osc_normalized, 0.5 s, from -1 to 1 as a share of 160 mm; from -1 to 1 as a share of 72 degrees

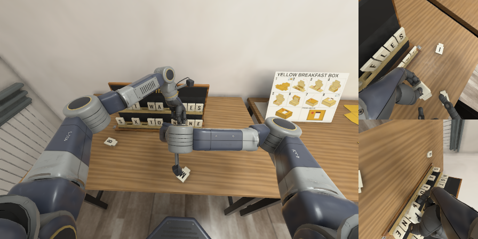R 460 29 955, 63 -40 -67, 25 91 -31, 38, tips 14 10 125, 15 83 125, 6 43 71, -10 41 62, -22 40 56. L 513 19 956, -75 -4 -66, -62 40 68, 4, tips 18 -50 120, 21 -69 126, 4 -70 126, -10 -40 67, -21 -39 59. Base. Camera 115 4 1418, 69 3 -72, 4 -100 0

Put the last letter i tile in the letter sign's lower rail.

[-0.049, -0.328, 0.012, 0.303, 0.162, -0.367, 0.22, 0.000, 0.006, 0.000, 0.000, 0.000, 0.000, 0.000, 0.000, 0.007, 0.001, 0.001, 0.009, -0.002, 0.000, 0.009, 0.282, 0.172, 0.161, 0.042, -0.341, 0.107, 1.00, 0.000, 0.000, 0.000, 0.000, 0.000, 0.000, 0.000, 0.000, 0.000, 0.000, 0.000, 0.000, 0.000, 0.000, 0.000, 0.000, 0.000, 0.000]
